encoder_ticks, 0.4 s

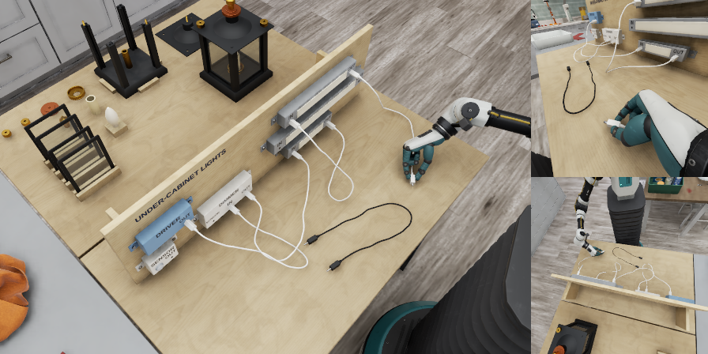R joints -7 42 100 88 -62 -10, 374 -269 18, -21 62 -76, 95 31 0, 1, tips 16 36 124, 16 59 125, 7 45 63, -10 41 57, -21 41 51. Torso joints 428. Base. Camera 409 569 1058, 27 -50 -82, -89 -47 0
1971,2525,3184,3045,1348,1937,1,16,36,124,16,59,125,7,45,63,-10,41,57,-21,41,51,428,0,0,2048

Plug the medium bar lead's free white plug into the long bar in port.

1990,2563,3250,2987,1324,2227,0,16,45,121,18,49,122,7,45,62,-11,42,56,-21,41,52,428,0,0,2048
